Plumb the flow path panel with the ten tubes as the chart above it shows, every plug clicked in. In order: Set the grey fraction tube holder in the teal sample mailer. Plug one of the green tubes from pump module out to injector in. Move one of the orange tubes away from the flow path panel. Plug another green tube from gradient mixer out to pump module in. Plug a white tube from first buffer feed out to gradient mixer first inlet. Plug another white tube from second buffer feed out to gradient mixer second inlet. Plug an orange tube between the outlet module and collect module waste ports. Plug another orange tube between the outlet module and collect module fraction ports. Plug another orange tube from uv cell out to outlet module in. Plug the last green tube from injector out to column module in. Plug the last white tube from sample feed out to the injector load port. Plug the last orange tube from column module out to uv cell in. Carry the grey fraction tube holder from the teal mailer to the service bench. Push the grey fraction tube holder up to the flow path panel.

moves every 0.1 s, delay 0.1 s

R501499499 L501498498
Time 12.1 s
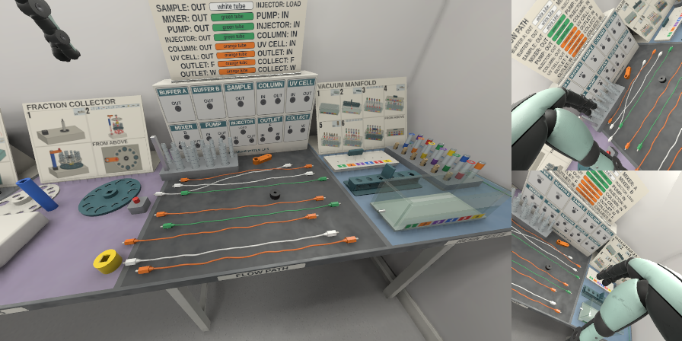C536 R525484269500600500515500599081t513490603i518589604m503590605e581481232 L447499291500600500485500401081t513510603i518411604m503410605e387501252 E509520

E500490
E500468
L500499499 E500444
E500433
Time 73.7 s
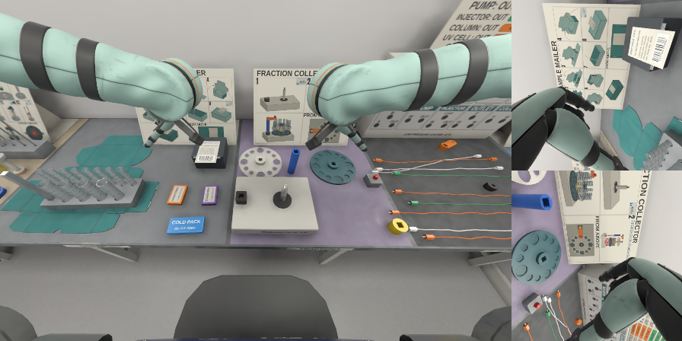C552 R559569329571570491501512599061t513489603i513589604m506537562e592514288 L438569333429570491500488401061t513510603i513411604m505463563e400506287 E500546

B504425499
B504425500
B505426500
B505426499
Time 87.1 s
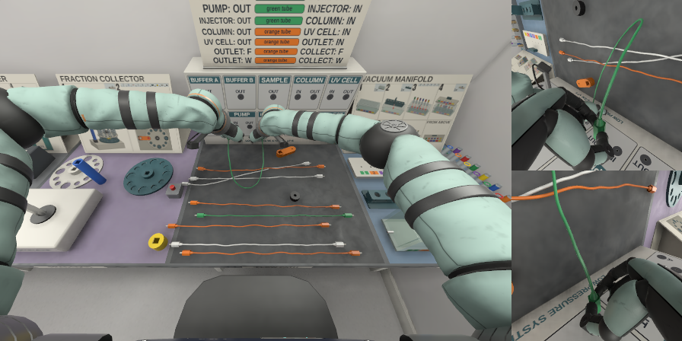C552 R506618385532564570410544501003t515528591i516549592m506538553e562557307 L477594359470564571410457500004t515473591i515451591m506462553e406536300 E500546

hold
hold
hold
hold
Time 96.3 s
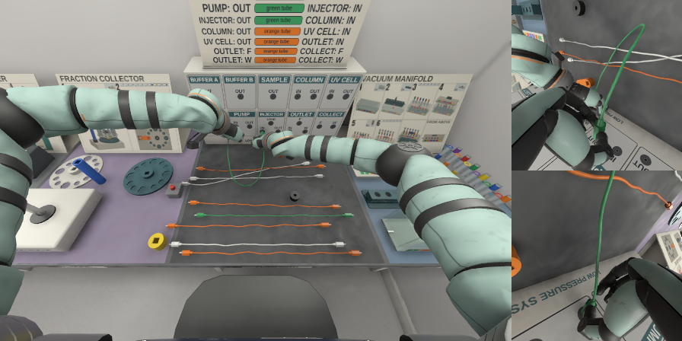C552 R506618385515530594410544500007t514525591i515553592m506536562e574567303 L477594359470564571410457500003t515473591i515451592m506462553e406536300 E500546

hold
Ri500498500
R501498499t500501499
R501498501t500498499
R500498502t500502498i501496498m500500499
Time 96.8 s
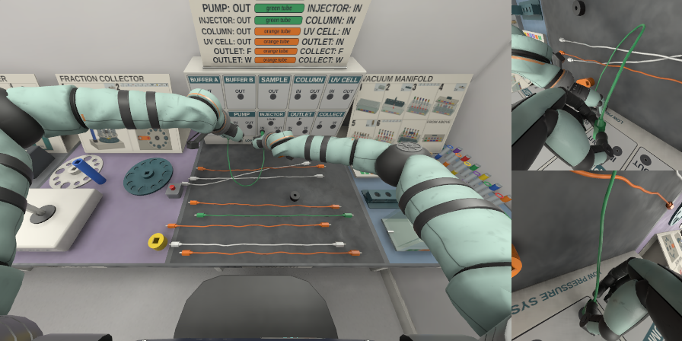C552 R506618386515530594410544500002t515528591i515550592m506536562e573567303 L477594359470564571410457500003t514473591i515451592m506462553e406536300 E500546

R500497501t500501500i500500499m499500500
Rt500502500i500498499
R500497501t500504499i500497499m500500498
Rt500505498i501495498m500500497
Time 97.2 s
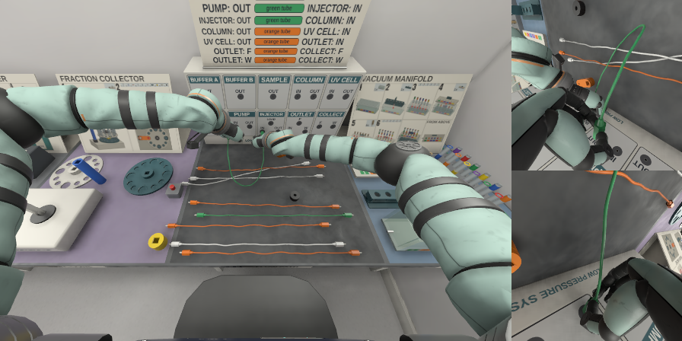C552 R506617387515530594410544500000t516530589i515548591m505536561e573566304 L477594359470564571410457500003t514473591i515451592m506462553e406536300 E500546

R501498502i501495498
R501499504m500500497
R501499505
R502499505t499503499m500500497
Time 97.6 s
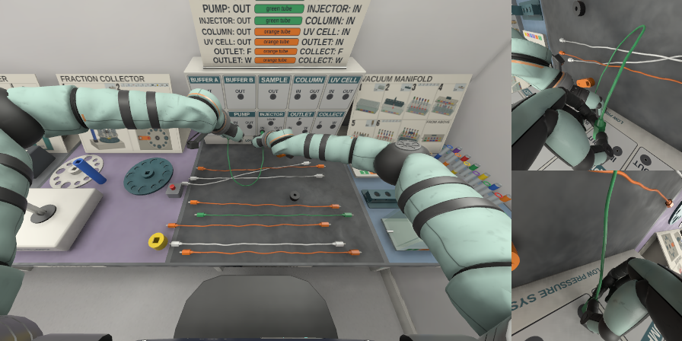C552 R506617387515530594410544500000t516530589i516548591m505537558e572566304 L477594360470563571410457500003t514473591i515451592m506462553e406536301 E500546

hold
Rm500500497
Rt500505499
Rt500506499i501494498
Rm500501499 Lt502494498
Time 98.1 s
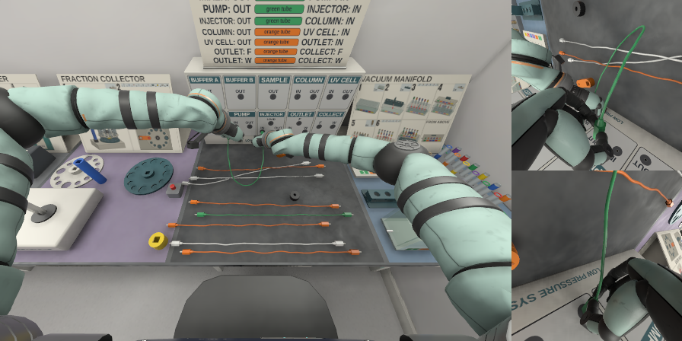C552 R506617387515530594410544500000t516530588i516547590m505537554e572566305 L477594360470563571410457500003t514473591i515451592m506462553e406536301 E500546

Rm500501499
Rm500501499
hold
hold
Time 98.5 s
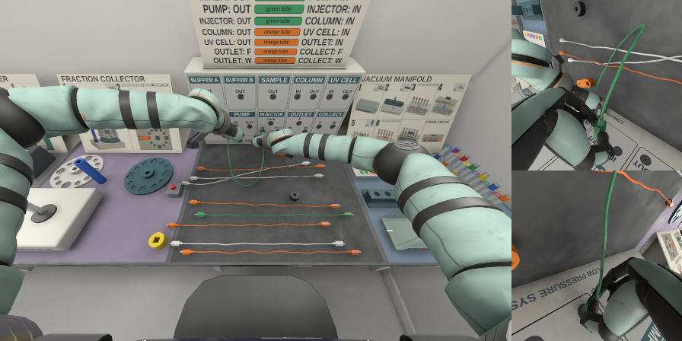C552 R506617388515530594410544500000t516530589i516547590m505538553e572566305 L477594360470563571410457500004t516473591i515451591m506462553e406536301 E500546

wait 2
R502499506
R502500507
R502500508500501500500 Lt499493497
R503500509
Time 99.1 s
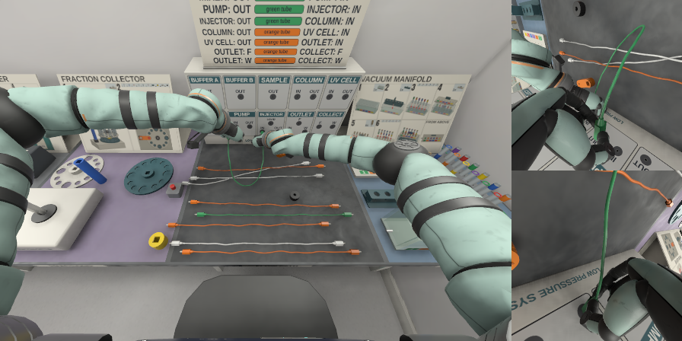C552 R505617388515531594410544501000t516530588i516548590m505538553e572566305 L477594360470563571410457500004t516473591i515451591m506462553e406537301 E500546

R503500510t500507498i501493497
R503500511i501492497
R503501511t500509498i501491497
R503501511t500511496i501489495
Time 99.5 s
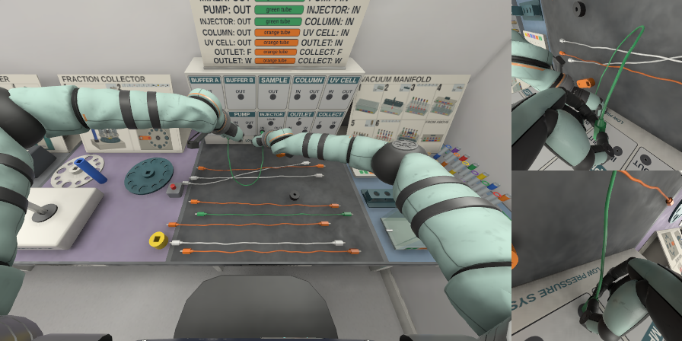C552 R506617389516530594410544501000t516529588i516547590m505538553e571566306 L477594360470563571410457500004t515473591i515451591m506462553e406537302 E500546

hold
Rt500511497i501491496
Rt499510497
hold
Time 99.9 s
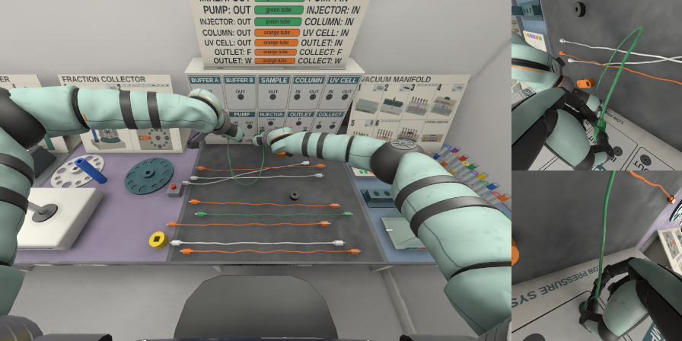C552 R506617390516530594410544501000t516530588i521546590m505538553e571566306 L477594361470563571410457500004t515473591i515451591m506462553e406537302 E500546

Rt500508499i495495498
Rt501505500i496497499
Rt502504501i497498500
R498498508t502503501
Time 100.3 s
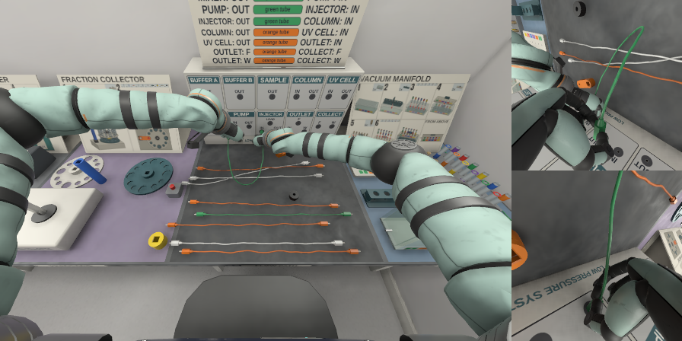C552 R506618390516531594410544501000t513532586i517544588m505538553e571566305 L477594360470563571410457500004t515473591i515451591m506462553e406537301 E500546

Ri499499501
Rt502502502
Ri499500501
hold
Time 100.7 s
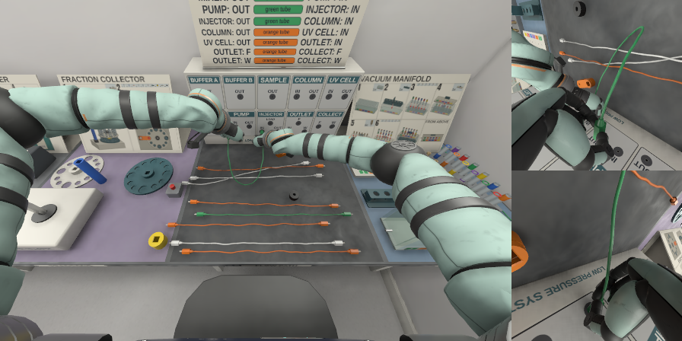C552 R506618389516530594410544501000t512531586i516543588m505538553e571567305 L477594360470563571410457500004t515473591i515451591m506462553e406537301 E500546

hold
hold
Rt503503502
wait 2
R498496505t501502502
R498495502t499498503i499505503m500499502
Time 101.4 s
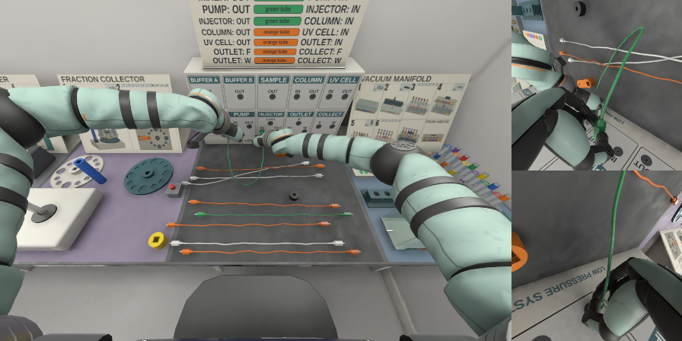C552 R506618389516530594410544501000t516532586i517543587m505538553e571567305 L477594360470563571410457500004t515473591i515451591m506462553e406537301 E500546

R498494500t499492504i498511504m500500505
R498494498t499489505i498515504m500499506
R498494494t499487505i498514504
R499494489t498489503i498510502m500500502
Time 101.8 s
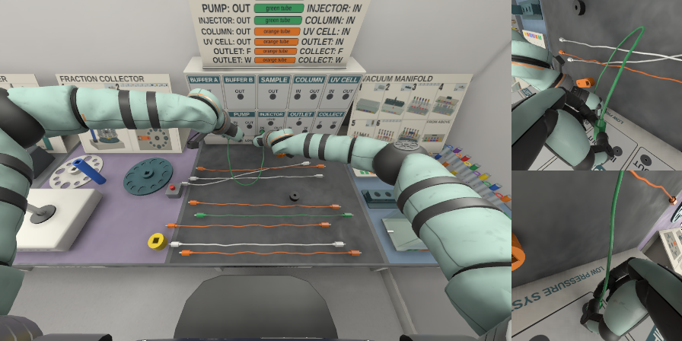C552 R506617387516530594410544501006t515526589i515554591m505537558e573566304 L477594360470564571410457500004t515473591i515451591m506462553e406536300 E500546

R498489479t498495500i499503500m500500504
R498482471499500500500t500500499
R505477468495502500500t500502499i500498500
R512476468491505500500
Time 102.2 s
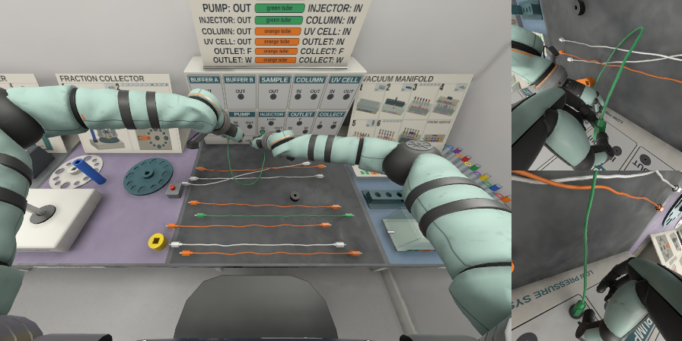C552 R506610376517533593410544501015t514520591i514559591m505537562e580563302 L477594359470564571410457500004t515473591i515451591m506462553e406536300 E500546

R519479472487506500500i500499500 L502499499
R523483477485507500500e517468497 L505499499
R524485479484507500500 L513499500
R524486480484507500500 L521500502499500501500
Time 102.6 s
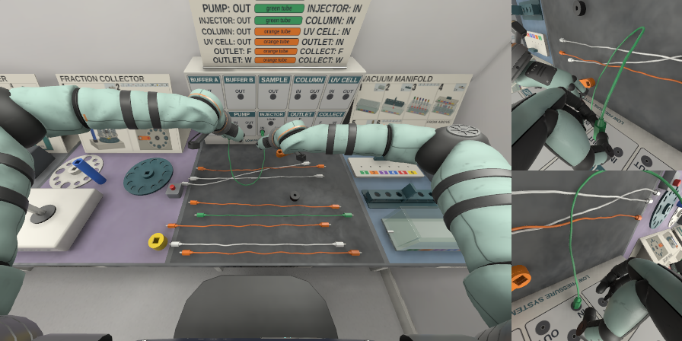C552 R514604366524549584410544501014t514521590i514558592m505537562e588550301 L479594360470564571410457500004t515473591i515451591m506462553e408537301 E500546

R520488483487506500500 L529505508
R515491487490505500500 L533511516
R509494493494503500500 L523519526t501491496i502508495
R505496497497502500500 L511526533t501490495i502509494
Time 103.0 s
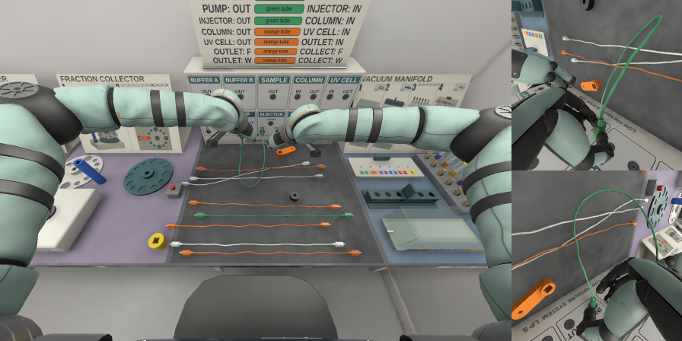C552 R522601360530563572410543500014t514521590i514558592m505537562e592543299 L491600367469564570410456501004t515473591i515451591m506462553e421542306 E500546

R501498498 L502528536t501488494i502511493
L499526535t501487493i502512492
L499518530t502485492i501513491
L499508524i499513491
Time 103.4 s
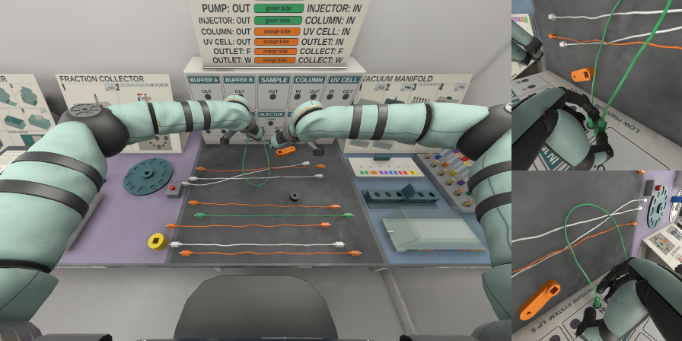C552 R523601359531564570410544500014t514521590i514558592m505537562e593543298 L493611382469565570410456501003t514472591i517451591m506462553e432552308 E500546

L499502515i501514491
L499500506
Lt502486493i501512492
Lt501491496i501508495m500500499
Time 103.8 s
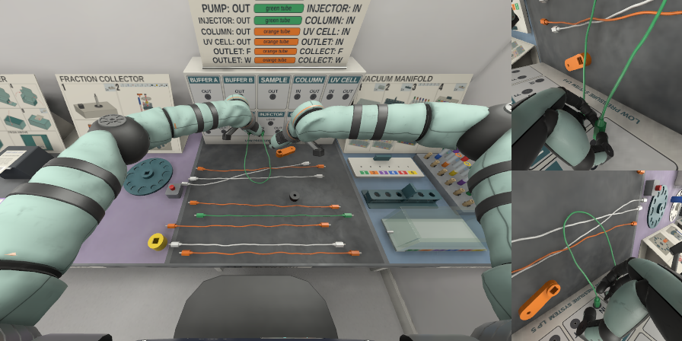C552 R523601359531564571410544500014t514521590i514558592m505537562e592543298 L493612387470564570410456501003t515472591i516451591m506462553e435554308 E500546

L499498499t501493497i501506496
L499498499
hold
hold
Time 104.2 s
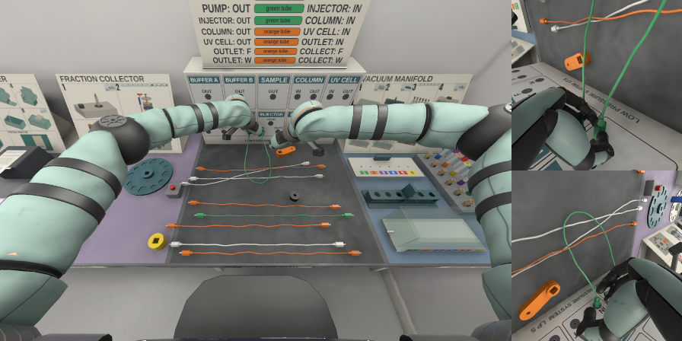C552 R523601359531564570410544500014t514521590i514558592m505537562e592543298 L493612387470564570410456501003t515472591i516451591m506462552e435554308 E500546

hold
hold
L499497500
L500496501
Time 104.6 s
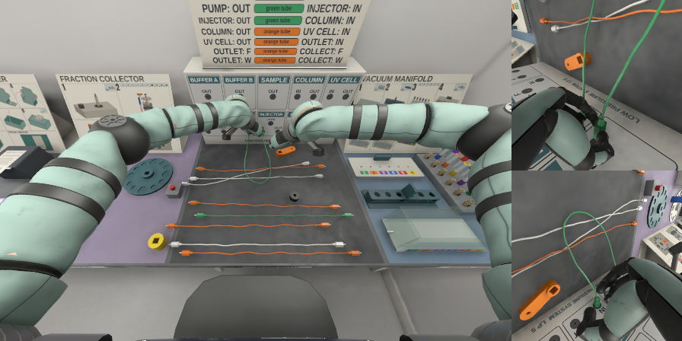C552 R523601359531564570410544500014t514521590i514558592m505537562e592543298 L492612387470564571410456501003t515472591i517451591m506462552e436554308 E500546

hold
L500498500
L500498501
L499498501
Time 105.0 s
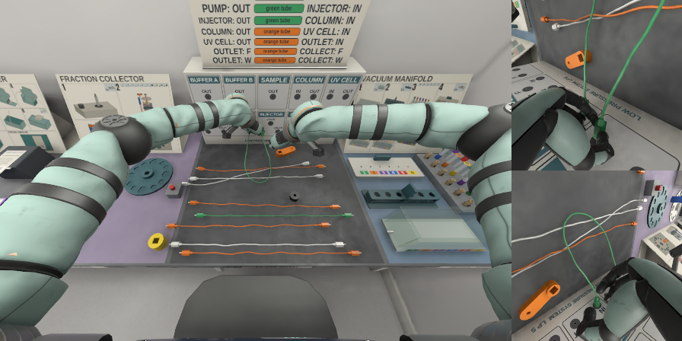C552 R523601359531564570410544500014t514521590i514558592m505537562e592543298 L493611389470564570410456501003t515472591i517451591m506462552e437554308 E500546

L499498501
L499498502
L500498502
L500497502501500500500t500491496i500508496m500500501
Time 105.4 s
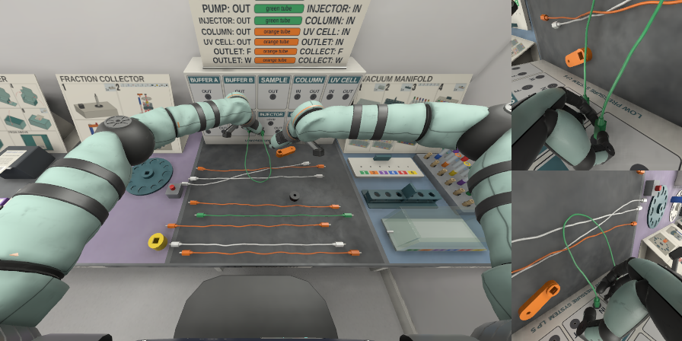C552 R523601359531564571410544500014t514521590i514558592m505537562e592543299 L493611390470564571410456501003t516473591i517451591m506462552e438555308 E500546

L499498501505502500500t500490495i500509495
L498499501509504500500t500488494i501510494
L498499501512506500500t500487493i502512493
L498499500515507500500t500485493i503513493
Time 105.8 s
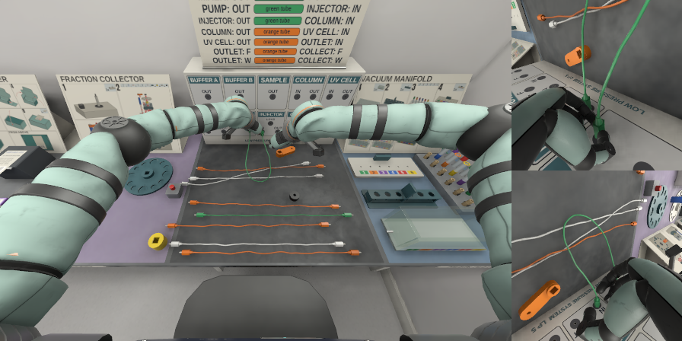C552 R523601359531564571410544500014t514521590i514558592m505537562e592543299 L493611390474555579410456501003t517473591i516451591m506462553e434555308 E500546

L498499500516508500500t500485492i503513492
L499499500515508500500i501514492
L499498500514507500500
L499498500511506500500
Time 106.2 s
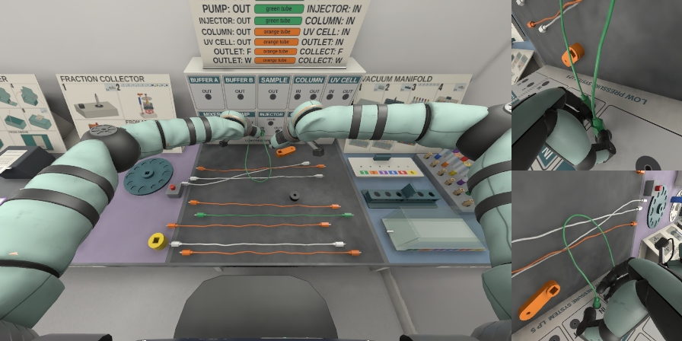C552 R523601359531564571410544500014t514521590i514558592m505537562e592543299 L493610390483536592410456501003t518472591i516451591m506462553e427561307 E500546

L499498500507503500500
hold
hold
hold
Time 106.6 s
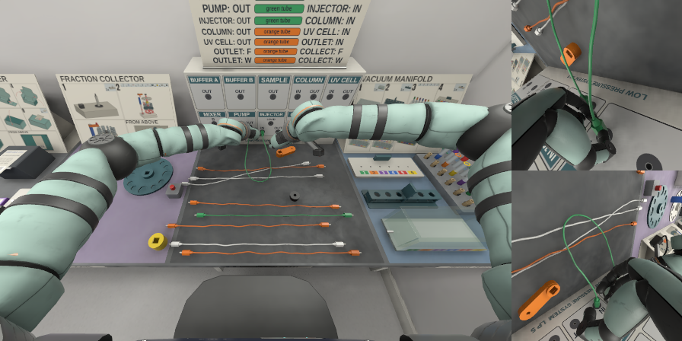C552 R523601359531564571410544500014t514521590i514558592m505537562e592543298 L493610390486531594410456501003t518472591i516451591m506462553e425563306 E500546

L500497500500501500500t500478486i503519486
L500496501t501475483i505522483
L499497502500501500500i505522482
L499497503
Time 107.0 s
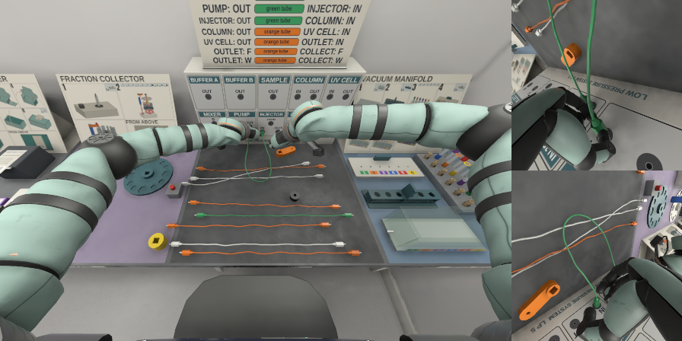C552 R523601359531564571410544500014t514521590i514558592m505537562e593543299 L493610390487531594410456502003t518472591i515451591m506462553e425563306 E500546

L499497505t501475482
L499497506500500501500
R500499500 L499499506500500508500e513487505
L499500504500500515500e519482506
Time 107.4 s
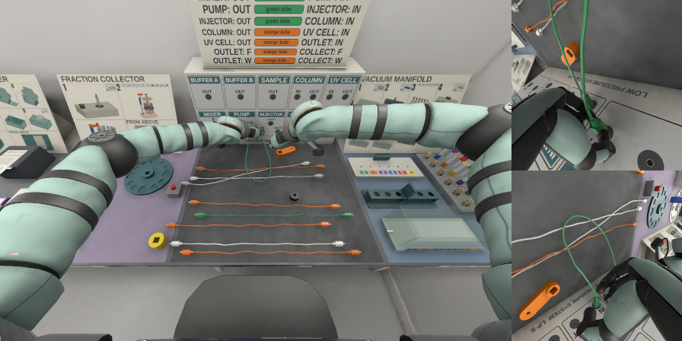C552 R523600360531564571410544500014t514521590i514558592m505537562e592543299 L493610392485530594414449503003t518472591i515451591m506462553e428560307 E500546

L499500504500500518500
L499500505500500519500
L499500505500499519500
L499500505500499517500
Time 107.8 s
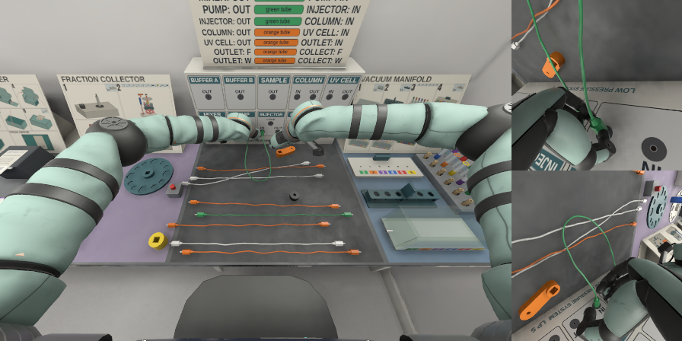C552 R523600360531564571410544500014t514521590i514558592m505537562e592543300 L493610392477525594431428502003t518472591i515451591m506462553e436554309 E500546

L498500505500500511500
hold
hold
L499500500
